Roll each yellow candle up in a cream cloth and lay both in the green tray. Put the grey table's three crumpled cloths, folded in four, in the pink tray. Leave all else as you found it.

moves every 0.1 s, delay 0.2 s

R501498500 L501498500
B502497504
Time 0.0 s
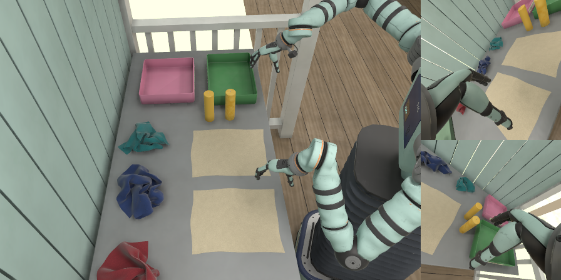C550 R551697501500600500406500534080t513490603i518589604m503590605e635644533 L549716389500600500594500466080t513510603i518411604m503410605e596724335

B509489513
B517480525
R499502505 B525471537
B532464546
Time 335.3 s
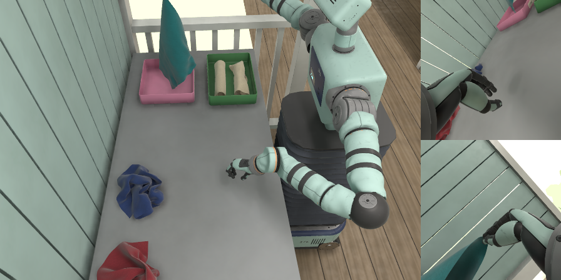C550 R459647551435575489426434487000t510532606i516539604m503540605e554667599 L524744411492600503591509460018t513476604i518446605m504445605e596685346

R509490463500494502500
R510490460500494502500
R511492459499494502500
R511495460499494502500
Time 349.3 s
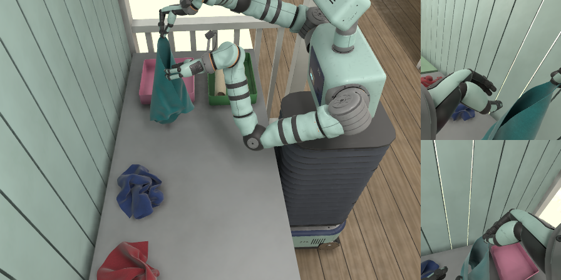C550 R462652488461584462423494563000t509536604i516536603m503541606e528654547 L468673469423540550556504583021t513478604i518444605m504443605e540718433

L502499500
hold
hold
hold
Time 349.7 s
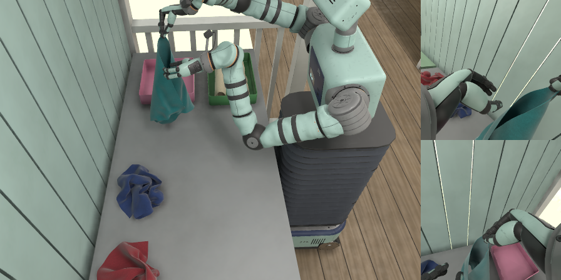C550 R462652488461584462423494563000t509536604i516536603m503541606e528654547 L467672470423537551556500583021t513478604i518444605m504443605e539718434

L499499502
L498499504
L496499507
L495500509
L495500509
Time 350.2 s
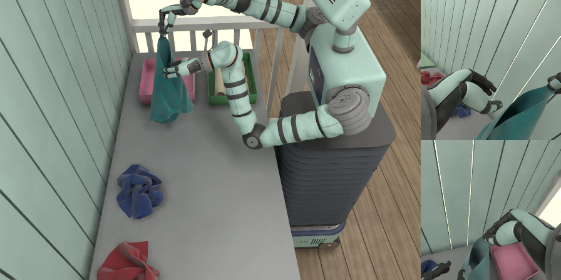C550 R462652488461584462423494563000t509536604i516536603m503541606e528654547 L465672472423537551556500583021t513478604i518444605m504443605e539717434

L495499509500500500500
L495499509
L496500509
L497500508
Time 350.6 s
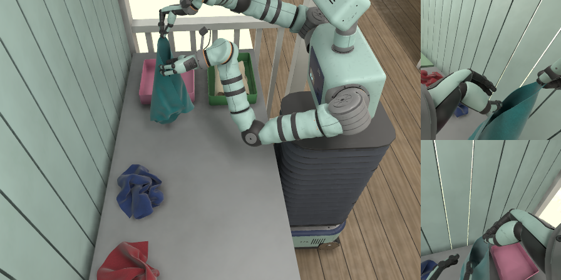C550 R462652488461584462423494563000t509536604i516536603m503541606e528654547 L463673475423538551555500583021t513478604i518444605m504443605e538715435

L497499508500499500500
L496499506500495501500
L496500504501491501500e498493507
L497500502501488502500e499492509
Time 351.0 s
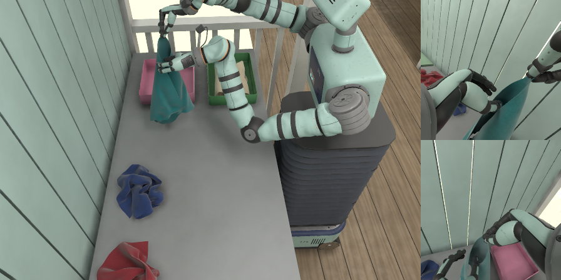C550 R462652488461584462423494563000t509536604i516536603m503541606e528654547 L460674479421537548552501585021t513478604i518444605m504443605e538713439

L497501500501486502500e499492510
L498500499501488501500
L499500499500492501500e497493503
L500499498500496501500
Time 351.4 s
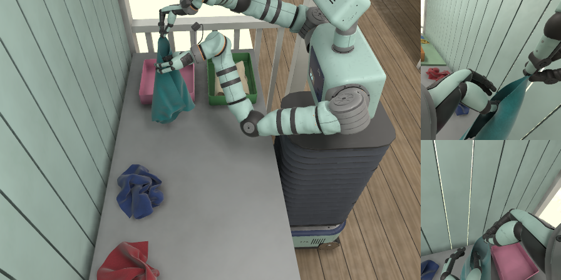C550 R462652488461584462423494563000t509536604i516536603m503541606e528654547 L458674479412535533536500593021t513478604i518444605m504443605e537710443

L501498498
hold
hold
hold
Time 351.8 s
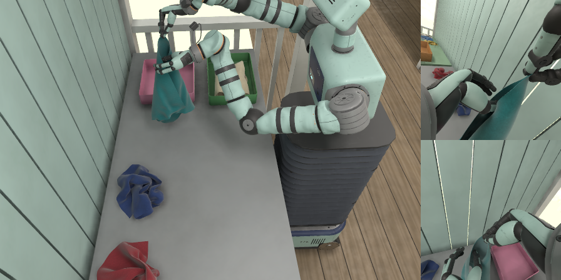C550 R462652488461584462423494563000t509536604i516536603m503541606e528654547 L457675479411534530532500595021t513478604i518444605m504443605e537709443

hold
hold
L502499499
hold
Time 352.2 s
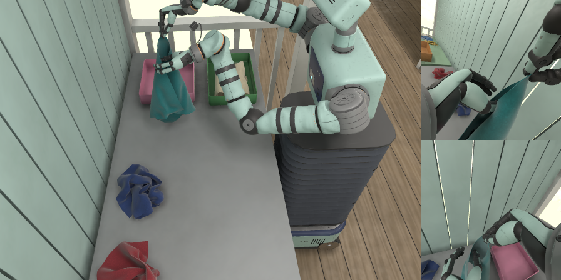C550 R462652488461584462423494563000t509536604i516536603m503541606e528654547 L457675479411534530532500595021t513478604i518444605m504443605e537709443

L502498499
hold
hold
hold
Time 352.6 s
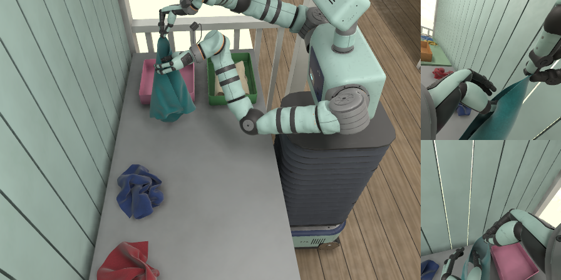C550 R462652488461584462423494563000t509536604i516536603m503541606e528654547 L458675479411534530532500595021t513478604i518444605m504443605e537709443

hold
hold
hold
hold
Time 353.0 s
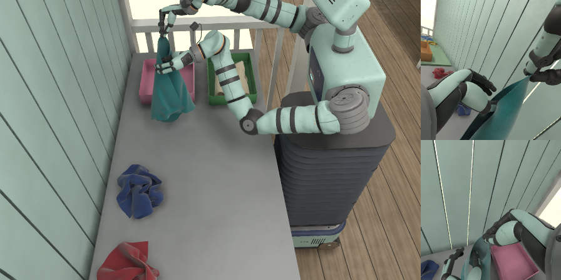C550 R462652488461584462423494563000t509536604i516536603m503541606e528654547 L458675479411534530532500595021t513478604i518444605m504443605e537709443

hold
hold
hold
hold
